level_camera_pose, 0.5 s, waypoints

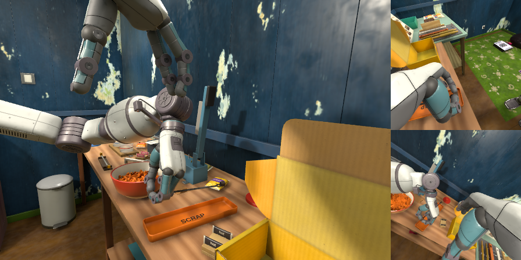R -93 -14 305, 0 100 0, 81 0 59, 119, tips 21 -14 152, 30 130 154, 6 130 155. L -104 253 450, -41 91 0, -54 -24 81, 0, tips 24 -45 133, 28 -71 136, 9 -56 79. Base. Camera 345, 0 18 98, 100 -2 0
R477496326500600500581500559119t500500500i500500500m500500500 L474563362459591500446476581000t500500500i500500500m500500500 B500500500

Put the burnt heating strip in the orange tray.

L475568363459591500447476582000t503483490i503519488
